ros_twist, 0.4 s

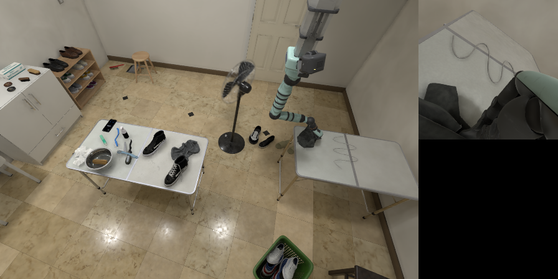R -24 425 77, 1 7 -100, 15 99 7, 0, tips 14 37 126, 21 51 126, 5 51 127, -11 40 60, -27 37 55. Base. Camera 1332 -313 1563, -58 -13 -80, -24 97 1

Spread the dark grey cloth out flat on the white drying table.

twist: {linear: {x: 0.052, y: 0.027, z: 0.078}, angular: {x: 0.00, y: 0.00, z: 0.00}}
gripper: {position: 0.000}
thumb: {thumb_x: 0.000, thumb_y: 0.000, thumb_z: 0.000}
index: {index_x: 0.000, index_y: 0.000, index_z: 0.000}
middle: {middle_x: 0.000, middle_y: 0.000, middle_z: 0.000}
ring: {ring_x: 0.000, ring_y: 0.003, ring_z: -0.006}
little: {little_x: 0.000, little_y: 0.003, little_z: -0.008}
cmd_vel: {linear: {x: 0.000, y: 0.000}, angular: {z: 0.000}}
